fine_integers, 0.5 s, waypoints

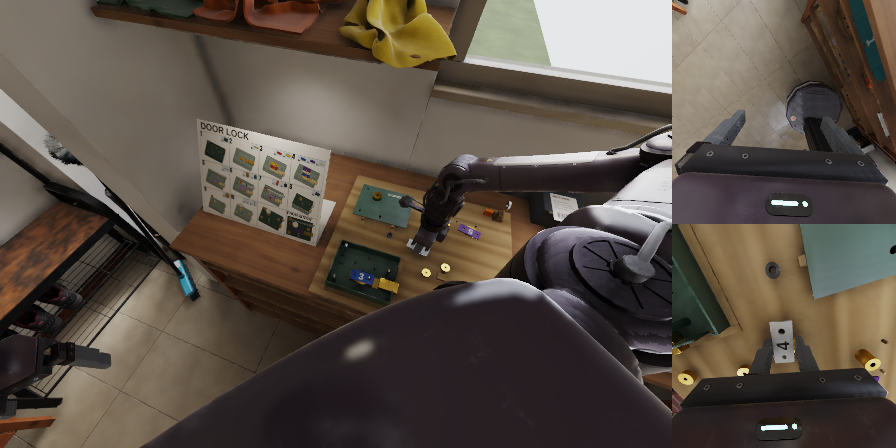R 311 -442 39, 0 0 -100, 47 -88 0, 32. L 333 310 264, 0 0 -100, 0 -100 0, 110. Base. Head -30 56. Camera 116 -37 698, 49 -28 -83, -50 -86 0
31093,-44206,3905,-30462,-7622,-56,3189,33309,30988,26432,31411,0,-44,11000,0,0,0,-5269,9687

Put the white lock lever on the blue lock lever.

31112,-40381,8013,-31264,2978,-87,2090,33258,31057,26427,31396,-7,-29,11000,-19,-17,-6,-5252,9689
